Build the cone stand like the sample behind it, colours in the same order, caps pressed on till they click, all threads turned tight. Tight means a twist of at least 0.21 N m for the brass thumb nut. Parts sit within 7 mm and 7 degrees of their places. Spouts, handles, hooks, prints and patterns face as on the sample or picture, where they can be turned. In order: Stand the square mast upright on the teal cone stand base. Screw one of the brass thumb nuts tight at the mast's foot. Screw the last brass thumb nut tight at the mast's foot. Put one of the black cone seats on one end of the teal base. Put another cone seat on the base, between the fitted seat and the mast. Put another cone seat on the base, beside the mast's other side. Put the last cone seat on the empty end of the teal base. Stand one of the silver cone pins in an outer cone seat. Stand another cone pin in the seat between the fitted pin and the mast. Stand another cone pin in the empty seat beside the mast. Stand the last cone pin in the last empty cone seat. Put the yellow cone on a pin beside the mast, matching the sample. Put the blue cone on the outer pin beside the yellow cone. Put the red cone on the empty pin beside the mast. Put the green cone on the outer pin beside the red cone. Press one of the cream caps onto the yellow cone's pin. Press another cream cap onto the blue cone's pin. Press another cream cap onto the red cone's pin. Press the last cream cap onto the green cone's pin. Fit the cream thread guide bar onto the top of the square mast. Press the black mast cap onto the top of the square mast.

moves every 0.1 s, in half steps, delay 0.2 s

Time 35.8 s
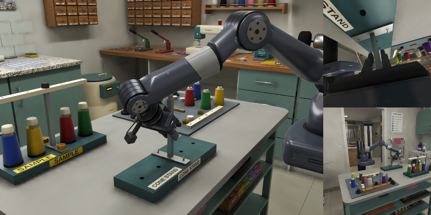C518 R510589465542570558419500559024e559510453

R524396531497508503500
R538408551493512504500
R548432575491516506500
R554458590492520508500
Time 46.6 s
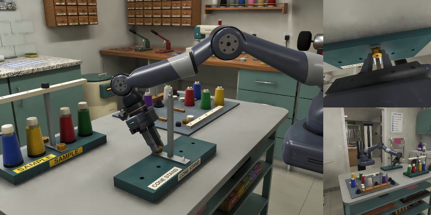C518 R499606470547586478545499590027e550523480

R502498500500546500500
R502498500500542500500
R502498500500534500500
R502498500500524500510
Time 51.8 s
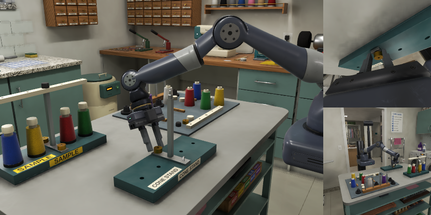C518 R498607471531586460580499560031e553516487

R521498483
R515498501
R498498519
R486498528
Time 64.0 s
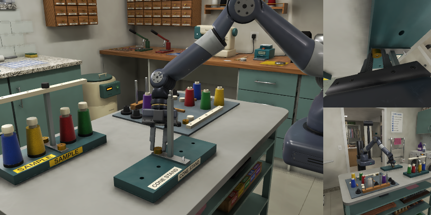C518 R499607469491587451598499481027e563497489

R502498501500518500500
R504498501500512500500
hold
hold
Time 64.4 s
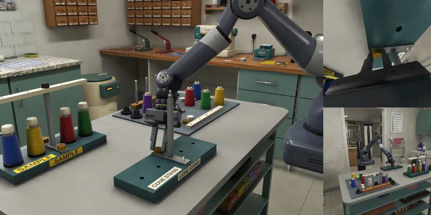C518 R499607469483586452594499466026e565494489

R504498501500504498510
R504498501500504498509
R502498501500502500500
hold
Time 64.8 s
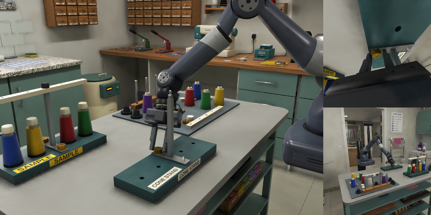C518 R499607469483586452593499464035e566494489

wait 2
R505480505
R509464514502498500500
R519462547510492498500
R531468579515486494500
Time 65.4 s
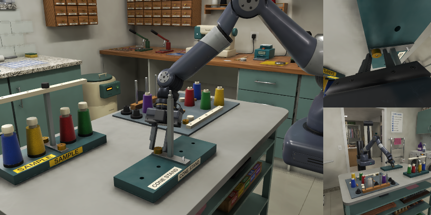C518 R499606470483586452593499464035e567493489

R538478600521480493500
R539490606527474494500
R539500608531472493500
R540502610534470494500
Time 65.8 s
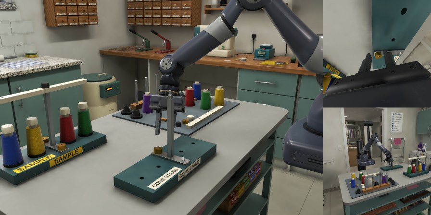C518 R505599485490591461596499473035e572488493

R538502610536470498500
R538502610537470500500
R535502609537468502500
R534502613537468502500
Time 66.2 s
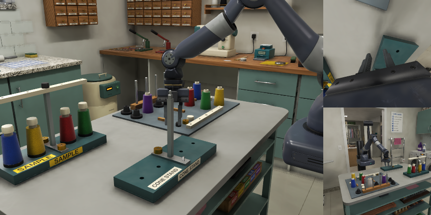C518 R513599509500599483600499495035e575486498

R534502611536470504500
R534504609532472507500
R530508604528476508500
R528514596524480507500
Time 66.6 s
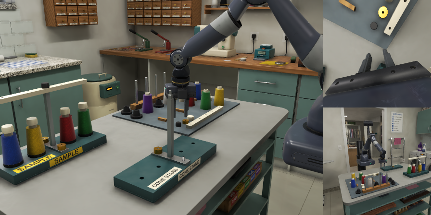C518 R520600533499600510598499518035e579484503

R524524577520484506500
R518530553513490503500
R511528530507494503500
R505522513
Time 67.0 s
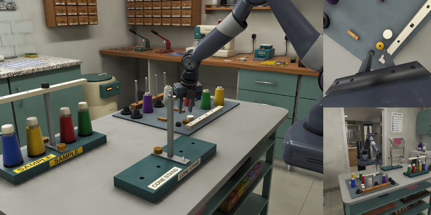C518 R526603553491596526594500533035e582485509

R502512501
hold
hold
hold
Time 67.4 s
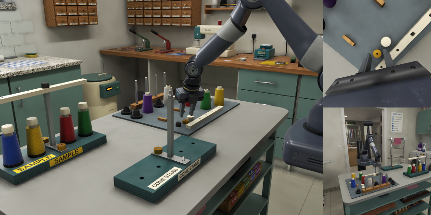C518 R527608557489595529593500536035e580487512

hold
R502508500500498500500
R500518500
R500526500500498500500
R502528500
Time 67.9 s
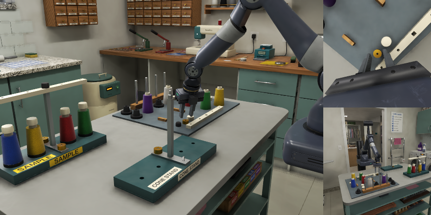C518 R527609557489595529593500536035e580488512

R502522500
R502514500
hold
hold
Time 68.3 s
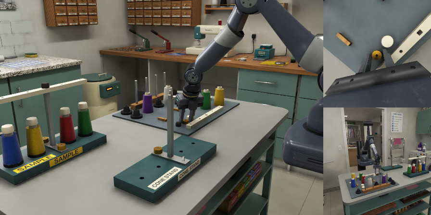C518 R527615557489595528593499537035e577491514

R502498500500500500465
R502498500
hold
hold
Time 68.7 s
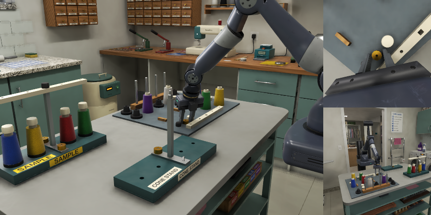C518 R527615557489595528593499537031e577492514

hold
hold
R504486499
R505476495
R509470486500498500500
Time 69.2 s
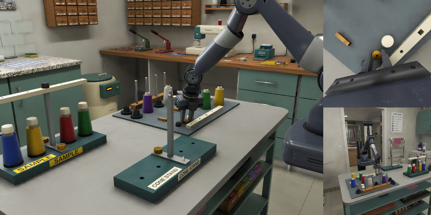C518 R527615557489595528593499537026e577492514

R513470475500494498500
R513470466500492500500
R515474458500490500500
R517476441500486500500
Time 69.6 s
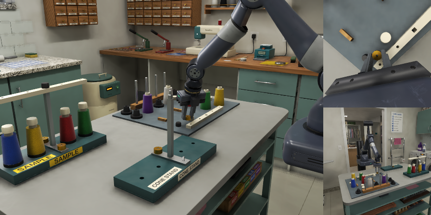C518 R529609553489595528592499540026e580487511

R518476426500482500500
R518476408500474500500
R518478393498468500500
R515478386498464500500
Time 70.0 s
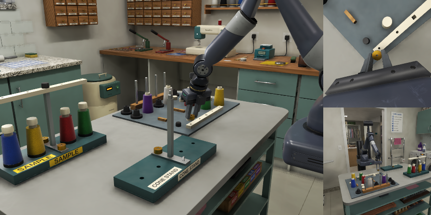C518 R532604539485595527586499550026e584480504

R510478383500462500500
R502480385500460500500
R494480384498458500500
R487482384498460499500
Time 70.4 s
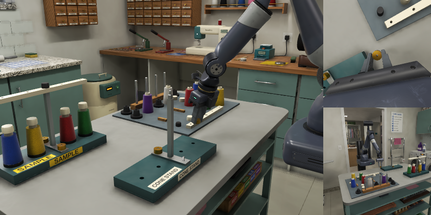C518 R534599514478595522569499572026e590473491

R483482383498460499500
R475480385498460500500
R469480386498462500500
R464486387500466500500
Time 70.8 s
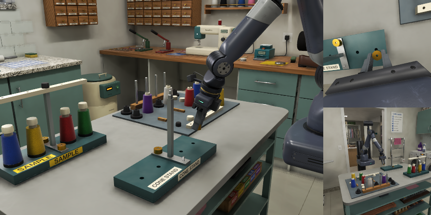C518 R531595489474595514544499590026e593469480

R460494390500470500500
R462504406498476500500
R466514426498482500500
R477524456498490500500
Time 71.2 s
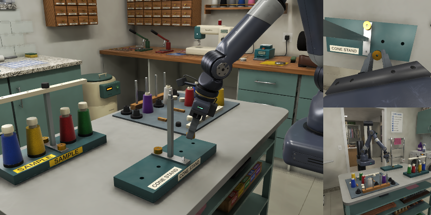C518 R523593465471595508521499598026e592470470

R490528482
R497524495
R500516498
hold
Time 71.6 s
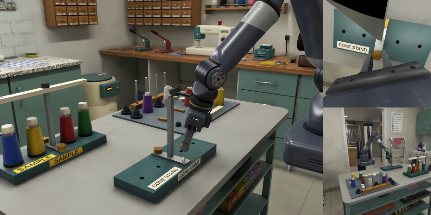C518 R518599456471595505514499599026e586475465

hold
R500498502
hold
hold
hold
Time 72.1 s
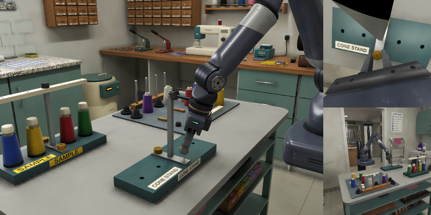C518 R518600456471595505515499599026e584476465

R502508501
R500518502
R500520502
R502518501
R502514501
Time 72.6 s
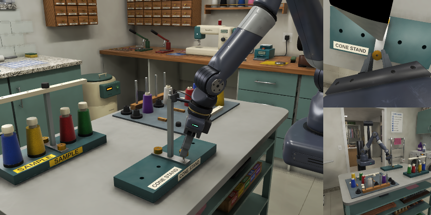C518 R518604456471595505515500599026e582478465

R502512500
R502508500
R502502501
hold
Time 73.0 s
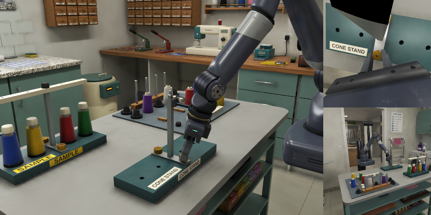C518 R518606456470595505515500599026e580479464

hold
R502500501500510500500
R502500501500522500500
R502500501500534500500
R502500501500544500500
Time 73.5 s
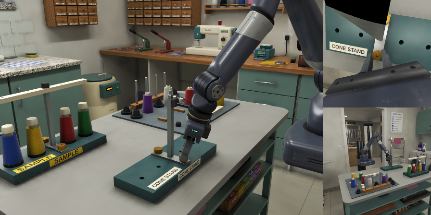C518 R518606456470595506518500598026e580479464

R502500501500548500500
R502500501500544500500
R502500501500534500500
R502500501500524500510
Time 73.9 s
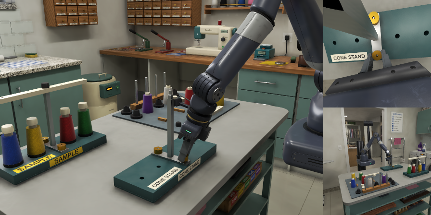C518 R518606457473595514546500589026e580480461

R502500501500512500505
hold
hold
hold
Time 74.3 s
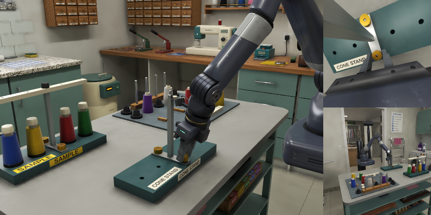C518 R518606457476595519562499578031e579481460

R503502503
R501504506
R491502514
R480498519
R482498512
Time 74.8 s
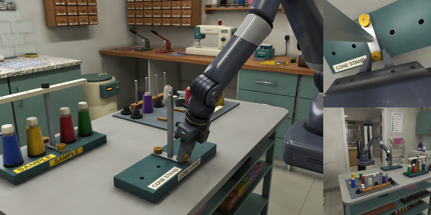C518 R518607458476595519562500579031e578482460

R491500498
R509500486
R524498480
R531498474
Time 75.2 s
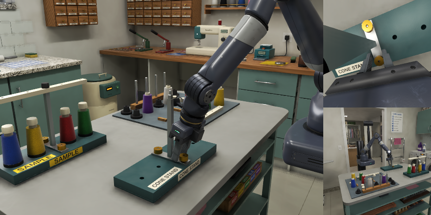C518 R515607459477595519562499578031e577483461

R531498476
R524498490500500500497
R512498506
R494498518
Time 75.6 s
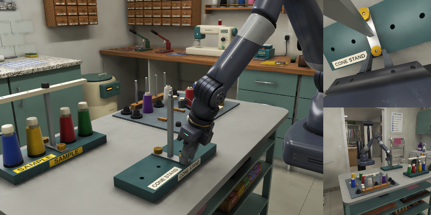C518 R521607454476595520562499579029e580481458

R479498523
R472498529
R473500527
R481500515
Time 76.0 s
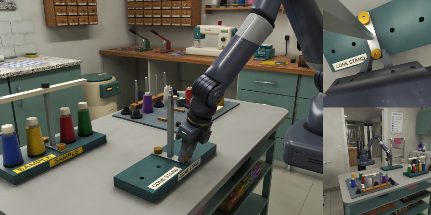C518 R518607457476595519562500579029e579481459

R492500500
R507498486
R524498480
R531498474
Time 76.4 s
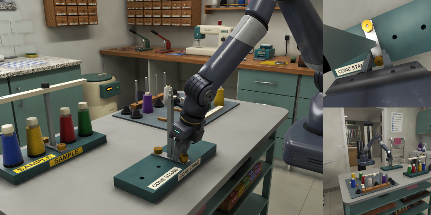C518 R515607458477595520562499578029e577483460

R531498474
R524498488
R513498503
R494498518
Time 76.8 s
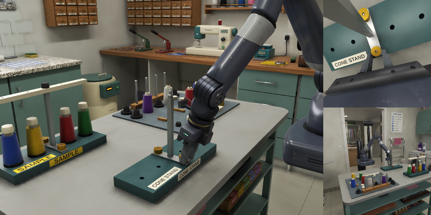C518 R521607454477595520562499578029e579481458

R477498524
R472500529
R473500527
R483500514
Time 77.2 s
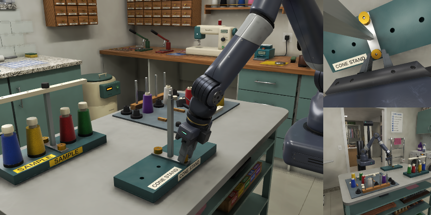C518 R518607457476595519562500579030e579481459

R492498500
R507498486
R524498478
R531498474
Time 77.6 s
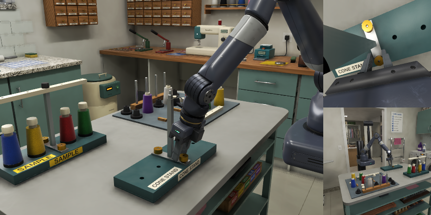C518 R515607459477595519562499578029e577483461

R531498474
R524498488
R511498504
R494498518
